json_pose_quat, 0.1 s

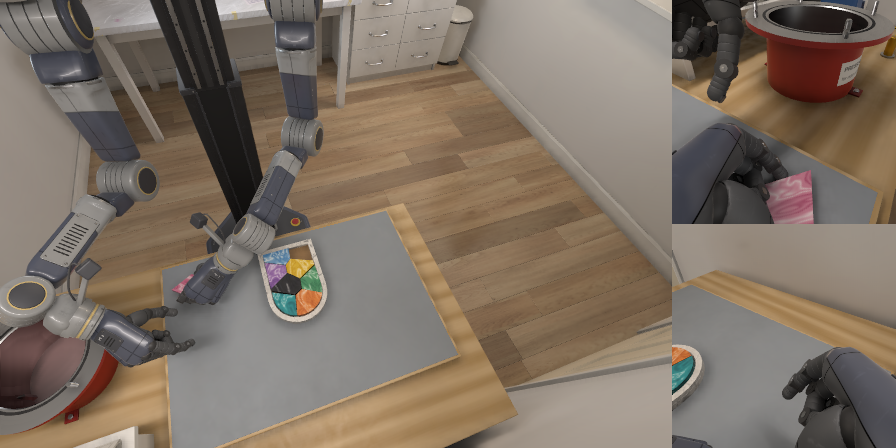R 522 -171 104, -21 58 -79, 94 35 0, 40, tips 15 9 124, 15 84 125, 6 44 74, -10 40 66, -22 39 59. L 399 -165 26, -40 -47 -79, -76 65 0, 32, tips 15 -13 125, 15 -77 126, 6 -43 74, -10 -40 66, -22 -39 59. Base. Camera 770 44 763, -49 21 -85, 33 94 4
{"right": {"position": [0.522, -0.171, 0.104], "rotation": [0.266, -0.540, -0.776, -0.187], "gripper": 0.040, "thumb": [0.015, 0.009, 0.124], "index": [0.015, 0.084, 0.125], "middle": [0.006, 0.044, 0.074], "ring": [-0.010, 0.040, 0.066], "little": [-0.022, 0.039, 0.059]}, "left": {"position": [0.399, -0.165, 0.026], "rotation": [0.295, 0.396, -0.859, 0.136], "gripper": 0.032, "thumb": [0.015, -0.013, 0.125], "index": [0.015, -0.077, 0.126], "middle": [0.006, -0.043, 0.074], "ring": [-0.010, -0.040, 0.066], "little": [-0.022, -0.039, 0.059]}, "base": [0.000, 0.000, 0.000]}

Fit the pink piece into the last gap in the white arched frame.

{"right": {"little": [-0.021, 0.039, 0.059]}, "left": {"gripper": 0.016, "thumb": [0.015, -0.021, 0.124], "index": [0.016, -0.068, 0.125], "middle": [0.006, -0.043, 0.071], "ring": [-0.010, -0.040, 0.063], "little": [-0.021, -0.040, 0.057]}}
